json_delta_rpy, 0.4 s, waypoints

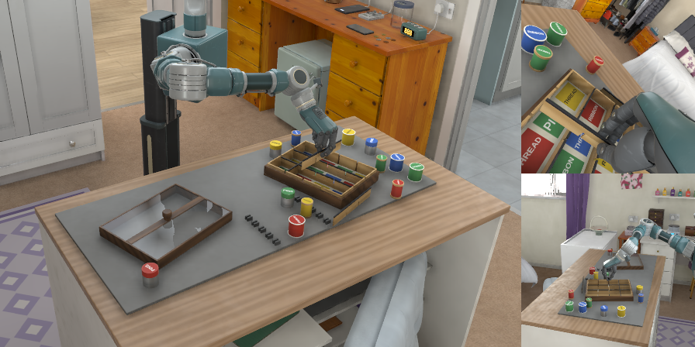R 591 -153 1048, 5 -5 -100, 98 -21 6, 0, tips 15 39 124, 23 53 125, 6 52 125, -10 43 56, -22 42 50. Base. Camera 1087 -1646 1913, -36 78 -52, 90 44 4

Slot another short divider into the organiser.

{"arm": {"position": {"x": 2.1, "y": 6.6, "z": -10.9}, "rotation": {"roll": 0.1, "pitch": -0.4, "yaw": 1.5}, "thumb": {"thumb_x": 0.0, "thumb_y": 13.0, "thumb_z": -5.0}, "index": {"index_x": -1.5, "index_y": -7.5, "index_z": -2.9}, "middle": {"middle_x": -0.6, "middle_y": -6.8, "middle_z": -3.9}, "ring": {"ring_x": -0.1, "ring_y": 0.2, "ring_z": -0.1}, "little": {"little_x": 0.4, "little_y": 0.0, "little_z": -0.1}}, "base": {"forward": 0.1, "left": 0.0, "turn_left": 0.0}}
